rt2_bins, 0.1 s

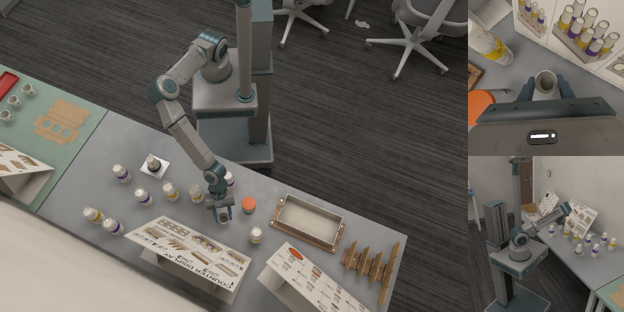R 39 698 68, -7 56 -83, 99 14 0, 45. Base. Camera -50 1038 1443, 2 -41 -91, -100 3 -4

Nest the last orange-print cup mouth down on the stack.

0 130 119 144 131 116 133 151 128 128 128
